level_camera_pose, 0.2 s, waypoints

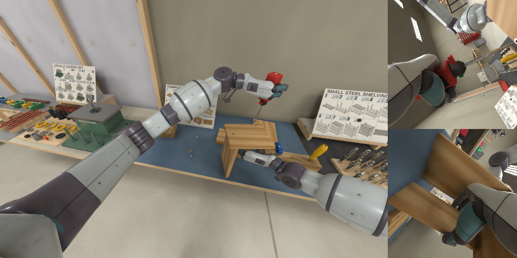R 284 518 494, -5 -1 100, -100 2 -5, 73, tips 21 10 153, 29 104 155, 5 104 155. L 374 228 523, 96 5 29, -30 13 95, 0, tips 14 -57 141, 27 -38 131, 8 -44 98. Base. Head 13 41. Camera 1442, 0 66 76, 100 0 0
R571629374495499600400502495073t500500500i500500500m500500500 L593557381596505529470513595000t500500500i500500500m500500500 B500500500 E500500

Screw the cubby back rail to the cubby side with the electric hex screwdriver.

R571629373495499600400502495059t502543492i500472496m500485497 L593557381596506529470513595000t504482492i499504497m501506495
